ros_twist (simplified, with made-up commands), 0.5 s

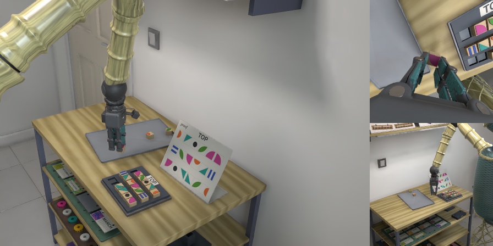R 604 -295 89, 1 0 -100, -98 -20 -1, 25. Base. Camera -412 -933 825, 83 30 -47, 36 -93 4

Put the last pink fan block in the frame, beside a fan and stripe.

twist: {linear: {x: -0.060, y: -0.126, z: -0.005}, angular: {x: 0.00, y: -0.01, z: -1.15}}
gripper: {position: 0.015}
cmd_vel: {linear: {x: 0.000, y: 0.000}, angular: {z: 0.000}}
